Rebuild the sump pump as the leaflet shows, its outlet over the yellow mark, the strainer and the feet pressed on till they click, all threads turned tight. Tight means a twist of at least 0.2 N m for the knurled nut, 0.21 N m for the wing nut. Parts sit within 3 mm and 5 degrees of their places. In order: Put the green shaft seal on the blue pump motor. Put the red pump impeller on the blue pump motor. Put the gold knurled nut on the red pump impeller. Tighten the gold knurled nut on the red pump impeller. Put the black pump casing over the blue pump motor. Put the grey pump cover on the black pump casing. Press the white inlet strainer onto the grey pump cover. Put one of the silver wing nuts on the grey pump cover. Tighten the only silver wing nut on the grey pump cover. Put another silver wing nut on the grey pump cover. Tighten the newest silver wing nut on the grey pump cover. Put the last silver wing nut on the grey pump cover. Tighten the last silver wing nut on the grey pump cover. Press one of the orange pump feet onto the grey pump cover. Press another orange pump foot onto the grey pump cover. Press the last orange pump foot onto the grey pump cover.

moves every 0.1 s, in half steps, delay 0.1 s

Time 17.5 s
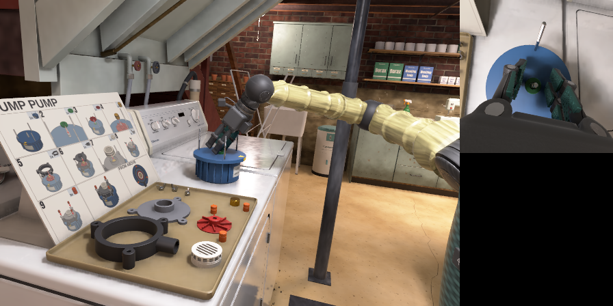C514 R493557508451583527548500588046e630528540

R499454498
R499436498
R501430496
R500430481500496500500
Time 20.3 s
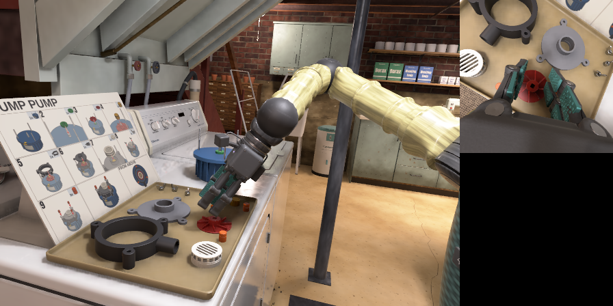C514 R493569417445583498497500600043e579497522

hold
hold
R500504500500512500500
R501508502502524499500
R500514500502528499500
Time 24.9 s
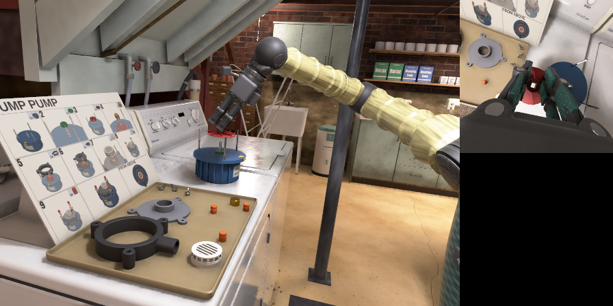C514 R493533479446584511521500598026e620513538

R500500604
R501510599
R499520589
R499534558
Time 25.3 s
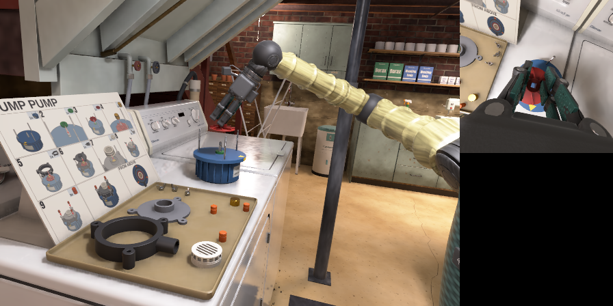C514 R494533502446583513523500597026e629523540

R500544523502502499500
R499538504
R501524496
R501514496
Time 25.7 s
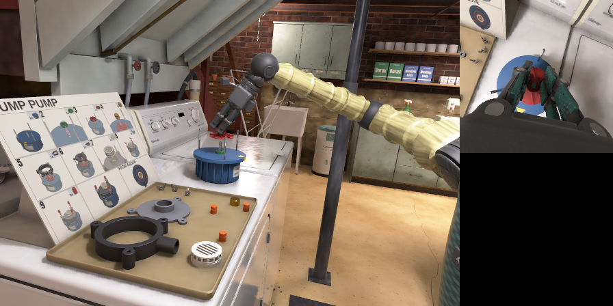C514 R493542508447583514524499597026e633528540

R501508496
hold
hold
hold
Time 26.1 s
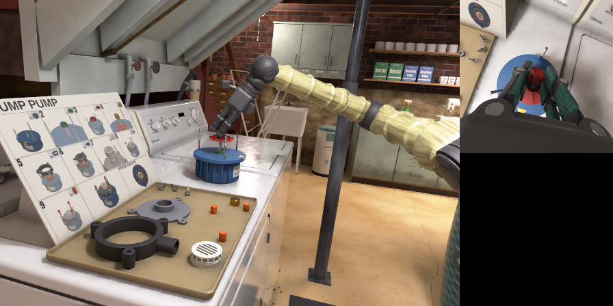C514 R494543508447583514524499597026e633528540

hold
hold
hold
hold
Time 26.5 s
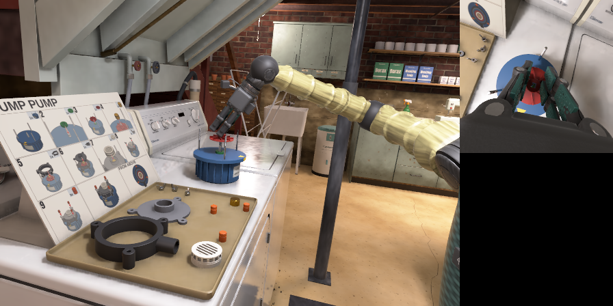C514 R494543508447583514524499597026e633529540

R497508499
R497512497500498500500
R497512497
R499510496
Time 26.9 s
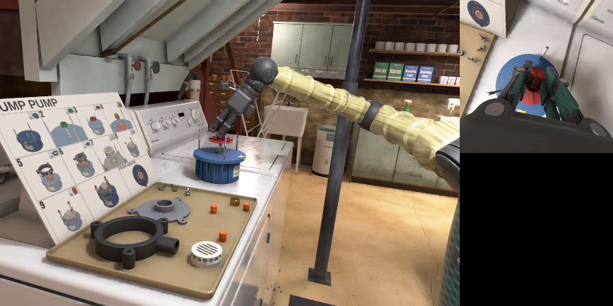C514 R493544508447583513523499597026e633529540

R501508497
R501508497
hold
hold
